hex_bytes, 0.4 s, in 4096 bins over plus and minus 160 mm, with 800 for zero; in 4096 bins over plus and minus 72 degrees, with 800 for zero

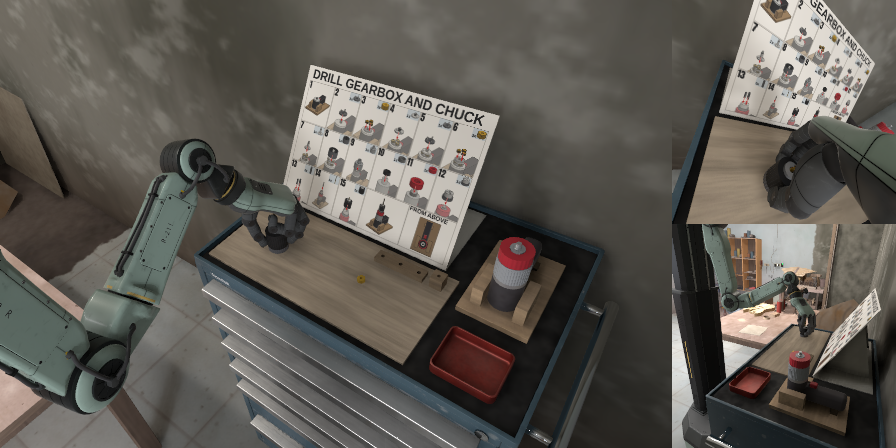R -156 675 715, 0 100 0, 94 0 35, 34, tips 20 29 149, 31 82 150, 8 82 150, -14 51 67. Base. Camera 711, -3 67 74, 100 5 0

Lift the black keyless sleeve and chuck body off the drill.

8037F9803800800800ABB80378781080D84080D800843809800800800800800800
